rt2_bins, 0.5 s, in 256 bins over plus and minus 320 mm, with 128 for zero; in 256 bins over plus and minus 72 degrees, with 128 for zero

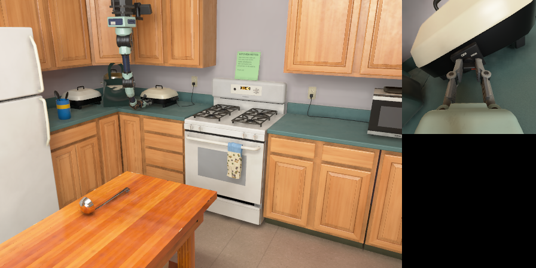R 426 102 973, 100 -1 -7, -4 -89 -45, 26. Base. Camera -2192 -1902 1661, 84 45 -30, 47 -88 0

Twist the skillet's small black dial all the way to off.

0 128 128 128 61 130 132 255 128 128 128
